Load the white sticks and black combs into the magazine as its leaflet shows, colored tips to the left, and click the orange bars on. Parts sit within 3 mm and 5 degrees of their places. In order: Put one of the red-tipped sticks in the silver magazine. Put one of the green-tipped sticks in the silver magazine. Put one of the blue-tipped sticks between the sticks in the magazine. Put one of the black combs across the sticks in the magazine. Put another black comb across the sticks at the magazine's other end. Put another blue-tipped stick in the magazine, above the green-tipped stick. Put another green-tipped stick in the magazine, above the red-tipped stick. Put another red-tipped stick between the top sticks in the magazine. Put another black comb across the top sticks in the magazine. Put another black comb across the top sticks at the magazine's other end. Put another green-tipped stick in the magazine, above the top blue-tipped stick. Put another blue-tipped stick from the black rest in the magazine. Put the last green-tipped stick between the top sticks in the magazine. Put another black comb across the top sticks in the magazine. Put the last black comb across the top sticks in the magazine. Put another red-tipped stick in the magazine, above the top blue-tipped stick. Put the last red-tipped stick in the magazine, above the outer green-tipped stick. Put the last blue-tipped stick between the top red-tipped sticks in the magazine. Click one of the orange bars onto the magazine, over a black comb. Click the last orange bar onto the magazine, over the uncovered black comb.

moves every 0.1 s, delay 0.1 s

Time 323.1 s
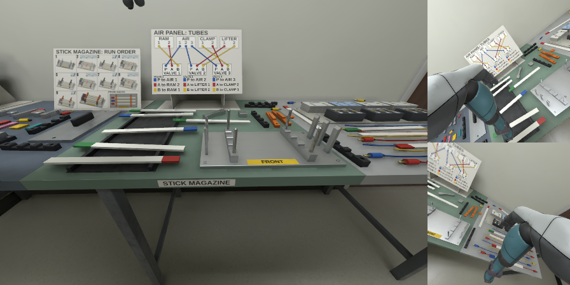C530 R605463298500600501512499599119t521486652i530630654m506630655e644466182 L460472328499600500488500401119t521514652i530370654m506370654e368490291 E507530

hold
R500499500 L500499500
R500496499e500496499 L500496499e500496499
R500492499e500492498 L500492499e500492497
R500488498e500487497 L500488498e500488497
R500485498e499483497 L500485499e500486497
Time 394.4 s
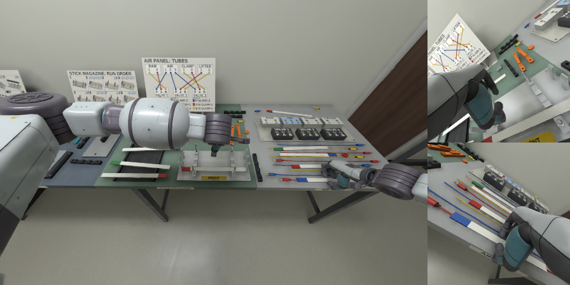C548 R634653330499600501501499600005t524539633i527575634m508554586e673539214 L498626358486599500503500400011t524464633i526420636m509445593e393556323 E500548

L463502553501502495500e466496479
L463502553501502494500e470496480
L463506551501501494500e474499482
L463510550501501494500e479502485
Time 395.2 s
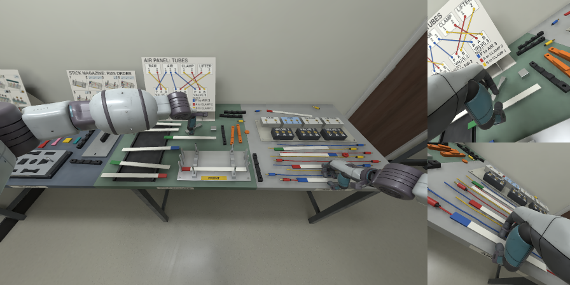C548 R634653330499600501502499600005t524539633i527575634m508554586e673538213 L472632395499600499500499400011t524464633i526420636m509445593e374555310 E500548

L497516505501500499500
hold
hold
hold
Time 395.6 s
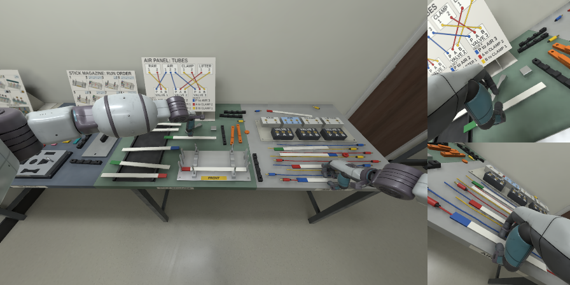C548 R634653330499600501501499600005t524539633i527575634m508554586e673538213 L470637397500600499499499400011t524464633i526420636m509445593e374559310 E500548

hold
L501501500
Rt501503500i500498500m500500499
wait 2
L501507500500500501500t500503500i500497500
L501514500500499502500e505503503
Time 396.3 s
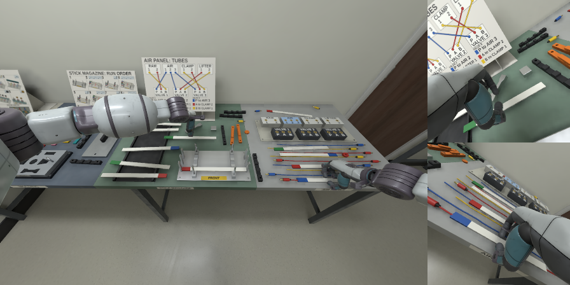C548 R634653330499600501501499600005t524540633i527575634m508554585e673538213 L471637397500600500500500400011t524464633i526420636m509445593e374559310 E500548

L501522499500499503500e508506504
L501523500500499503500e508508504
L501524499500499503500e507511503
L501520500e505510502
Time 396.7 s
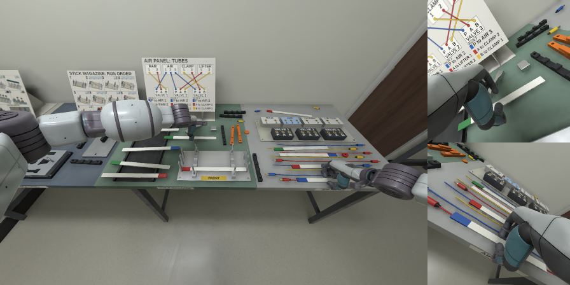C548 R634653330499600500501500600005t524540633i527575634m508554585e673539214 L471645397496600500501500400015t524466633i526417636m509445593e376561311 E500548

L501514500e503507500
L501509500e501504499
hold
hold
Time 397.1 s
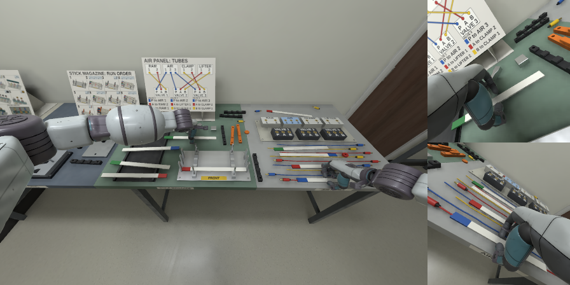C548 R634653330499600500501500600005t524540633i527575634m508554585e673539214 L471651397495600500501500400015t524467633i526417636m509445593e378564311 E500548

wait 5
Ri500497499m500500499 Lt500496500i500504500
Lt500495500i500506500
Rt501504499i500496499m500501498
Li501506500
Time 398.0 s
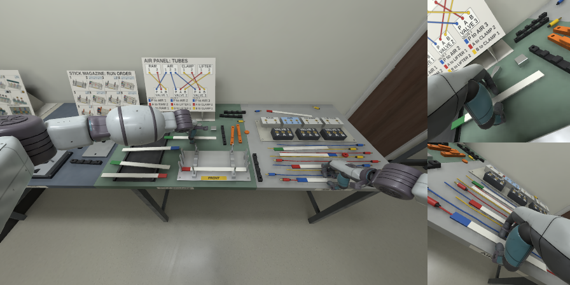C548 R634653330499600500501500600005t524540633i527575634m508554584e673539214 L471651397495600500501500400009t524463633i526421636m509445593e378565311 E500548

Ri501495499m500501497 Lt500499500i501506500
Rt502505498 Lt500499500i501506500
Ri501494498m500500497 Lt500497500
Lt500499499i500502499
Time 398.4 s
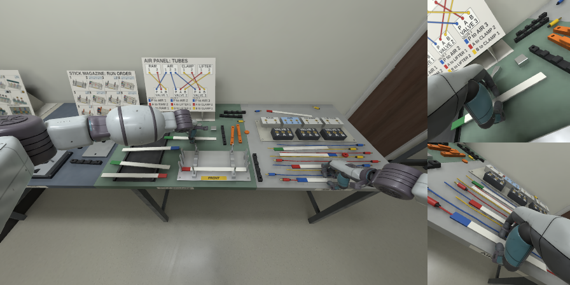C548 R634653330499600500501500600005t525540633i527575634m508556582e673539214 L471651397495600500501500400005t524462634i527427636m509445593e378565311 E500548

Lt501497497i501504497m500500497
Lt501494497i501506496m500501496
Lt501493497
Lt501491497i501507497m500500496
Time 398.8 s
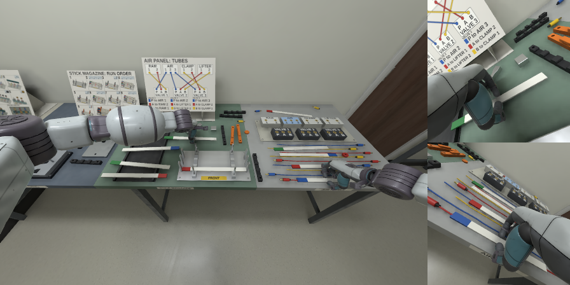C548 R634653330499600501501499600005t525540632i527575634m508555580e673539214 L471651397495600500501500400005t524462633i527428635m509446590e378565311 E500548

Lm500500496
Lm500500496
Rm500501499 Lm500500496
hold
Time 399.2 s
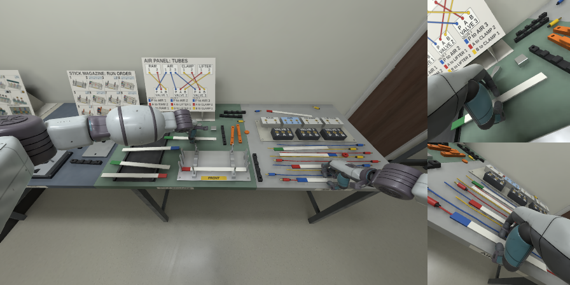C548 R634653330499600501501499600005t525540632i527575634m508556579e673539214 L471651397495600500501500400005t524462633i527427636m509446584e378565311 E500548

L500498501i501508496m500500496
L500493501
L501484501m500499497
L501474500
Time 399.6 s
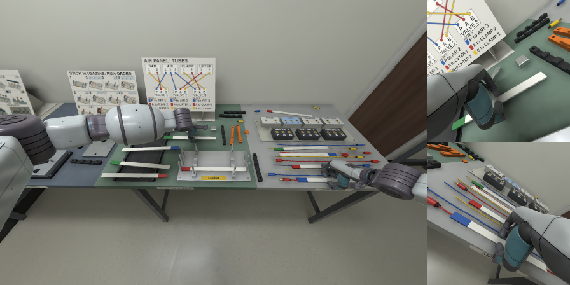C548 R634653330499600501501499600006t525540632i527575634m508556579e673539214 L470649397495600500501500400005t524462634i527427636m509446580e377564311 E500548

L504464497e495481501
L507456493e495477502
L515451486e498477503
L523452478500499500500e502480505
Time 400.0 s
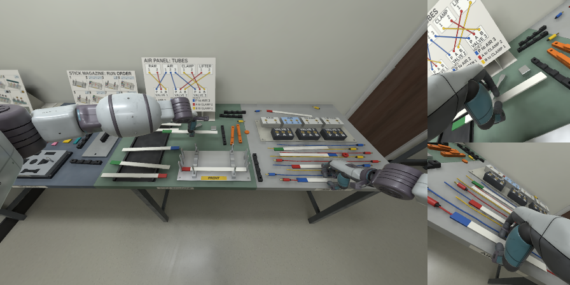C548 R634653330499600501501499600006t525540632i527575634m508556579e673538213 L472634395496600500501500400005t524462634i527428636m509445579e376557311 E500548

L532459468e509483509
L539469461499499500500e514489512
L544481455e521496515
L547491453499498501500e529501519
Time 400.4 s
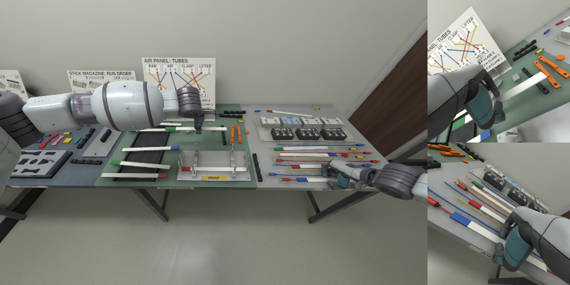C548 R634653330499600501501499600006t525540632i527575634m508556579e673539214 L487618379496600501503501400005t524462634i527428636m509445579e380551315 E500548

L546501454499498501500e531506519
L541506459e532507518
L530508470499499500500
L519509481
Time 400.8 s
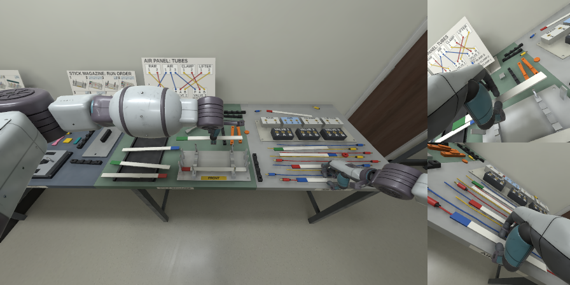C548 R633653330499600501501499600006t525540632i527575634m508556579e673539214 L502619363496600501505501400005t524462634i527428636m509445579e391553322 E500548

L509505491
L503503497
L501501500
hold
hold
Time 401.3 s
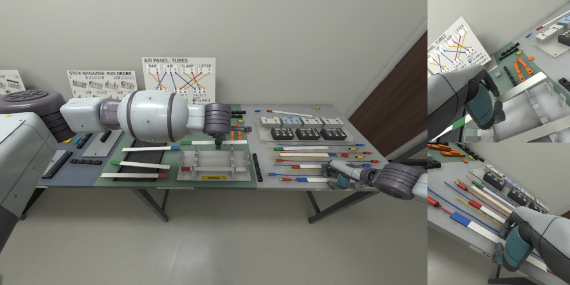C548 R634653330499600501501499600006t525540632i527575634m508556579e673539214 L505620361496600500505500400005t524462634i527428636m509445579e393555323 E500548

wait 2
L500503500
L500506500500501500500
L500509501500502499500
L501511501500503499500
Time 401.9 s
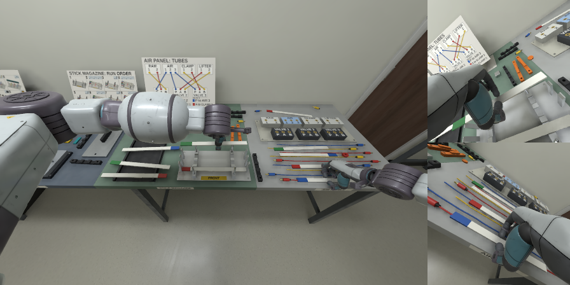C548 R634653330499600501501499600006t525540632i527575634m508556579e673539214 L505622361496600500504500400005t524462634i527428636m509445579e393556323 E500548

L500514501500503499500
L500515500500503499500
L500516500500502499500e496506497
L501517500500502499500e498505498
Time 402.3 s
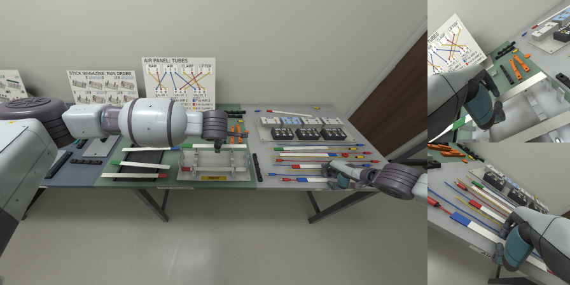C548 R634653330499600501501499600006t525540632i527575634m508556579e673539214 L505627361497600500500500400005t524462634i527428636m509445579e391559321 E500548

L501519501500501499500
L500522500
L500525500
L500527500
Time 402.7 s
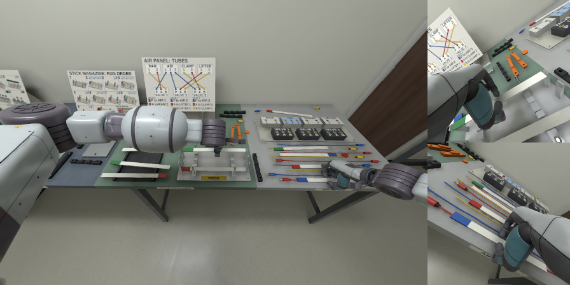C548 R634653330499600501501499600006t525540632i527575634m508556579e673539214 L505635361498600500499500400005t524462634i527428636m509445579e391562320 E500548

L501526500e503512498
L501522500e503509499
L500515501
L500510500
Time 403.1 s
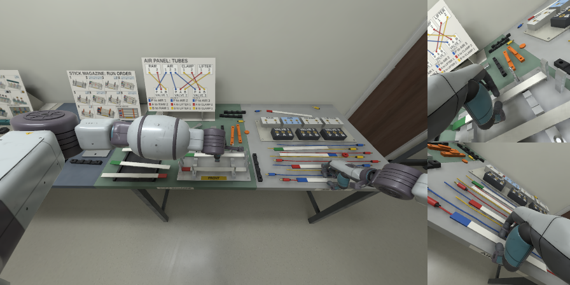C548 R634653330499600501501499600006t525540632i527575634m508556579e673539214 L505645361498600500499500400005t524462634i527428636m509445579e392567320 E500548

L500504500
hold
hold
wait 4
R500501499 Lt501496498i501504498
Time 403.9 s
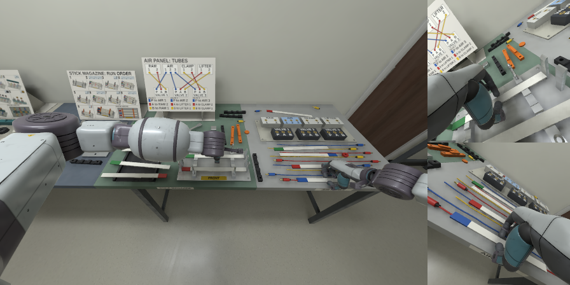C548 R634653330499600501501499600006t525540632i527575634m508556579e673539214 L505646361498600500499500400005t524462634i527428636m509445579e392569319 E500548

R500497499 Lt499500500i500501500
R500487499 Lt500501500i500499500
R500476500500500499500t500507498i501494498
R499463501 Lt500502500i500498500
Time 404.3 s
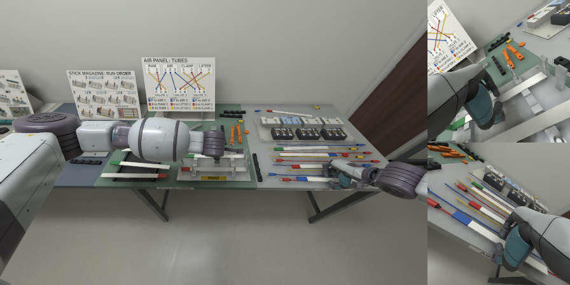C548 R633650330499600500501500600006t526539633i527575634m508556579e672538212 L505646360498600500499500400006t524462634i527427636m509445579e392568319 E500548

R495457500 Lt500503500i499495500m500501504
R488452502500500499500e499496484 L500501500t500504500i499493500m500500507
R478452503e499498491 Lt500501500m500500507
R465454507e500502503 Lt500499500m500500508
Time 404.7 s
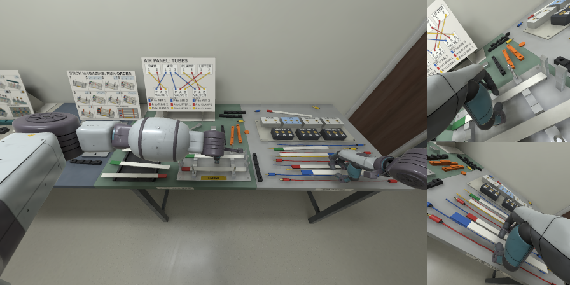C548 R631633330501600501502499600005t525540633i527575635m508556579e672535206 L505646361498600500499500400012t524466634i526421636m509445584e392569319 E500548

R455460509499501500500 L500499500m500500506
R446472514 L500492500i500500499m500500505
R441482518 L500482501
R437493520 L500470501e497484503
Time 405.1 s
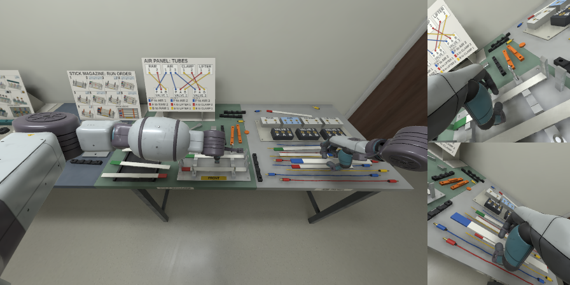C548 R612618335501600500503500600005t525540633i527575635m508556579e672536211 L505645361498600500499500400011t524464634i526420635m509445592e392568319 E500548

R435498521 L499463500e496478504
R433500521 L494460499e491476501
R433500520500501499500 L486464497e484479496
R433499518 L471474494e471483486
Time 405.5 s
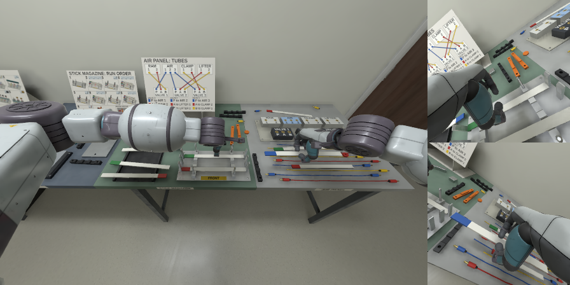C548 R583617344501600500503500600005t525540633i527575635m508556579e669546242 L502628360499600500499500400011t524464634i526420635m509445592e388559319 E500548

R432500516 L456484491e459487476
R431499511 L444491489e449489465
R430500505 L437494486e444490457
R431499501500501500500e462516566 L435494486e443489451
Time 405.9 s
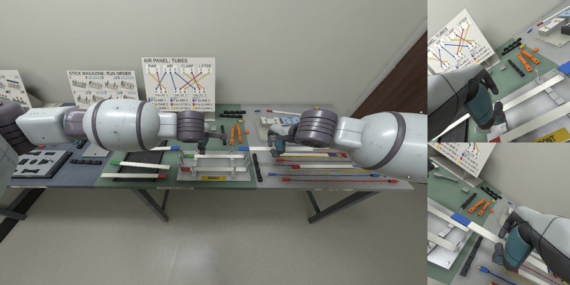C548 R559617348501600500504500600005t525540633i527575635m508556579e662552264 L485624357498600500499500400011t524464634i526420635m509445592e375555311 E500548

R431500499e456516565 L435494485e445488446
R431499498e451515564 L436493486e449487442
R430500498e446516561 L435493486e452487438
R430501500500500499500e441515558 L435494486e456487435
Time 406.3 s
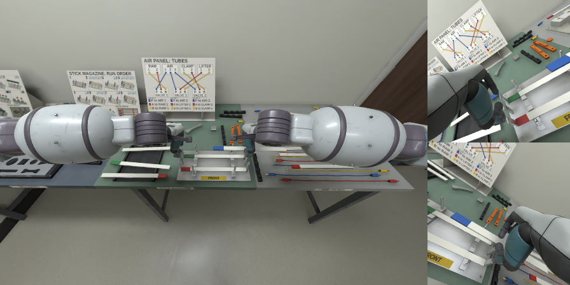C548 R531617348501600500505500600005t525540633i527575635m508556579e645558290 L460621351499600500499500400011t524464634i526420635m509445592e353550290 E500548

R432500502e438513553 L435492486e461487431
R438503503e441512544 L435493486e466487430
R447506503e449512534 L435493486500499499500e470489428
R464508503e463510521 L436493486e476489428
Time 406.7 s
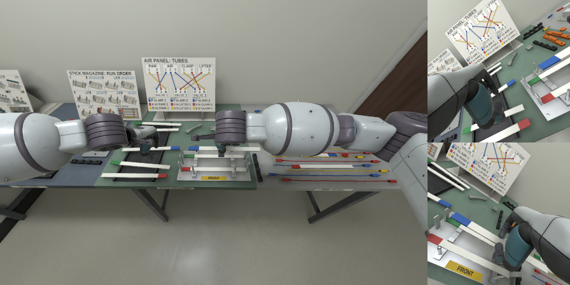C548 R506617349502600499505500600005t525540633i527575635m508556579e622564311 L434619346499600500499500400011t524464634i526420635m509445592e337545263 E500548

R479509502501501500500e478508511 L437492486
R492507501 L438492486
L442493487
L452495489
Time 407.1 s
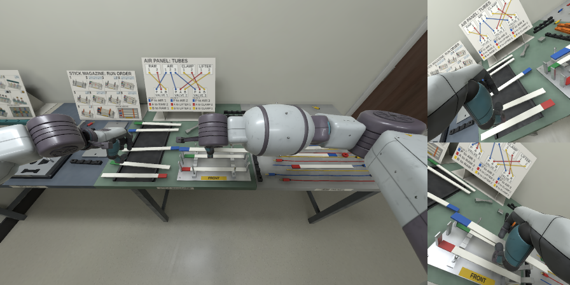C548 R497620350502600500506500600005t525540633i527575635m508556579e611567317 L408616340500600500500500400011t524464634i526420635m509445592e328541235 E500548

L464496493
L481498497
L493500499
L500501500
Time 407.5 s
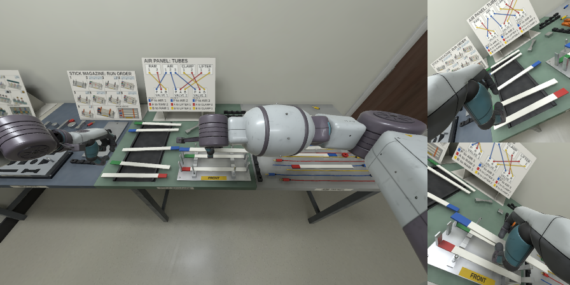C548 R497621350502600500506499600005t525540633i527575635m508556579e611567317 L396614338500600500500500400011t524464634i526420635m509445592e327539220 E500548

hold
hold
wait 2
R500502501500499501500
R500505501
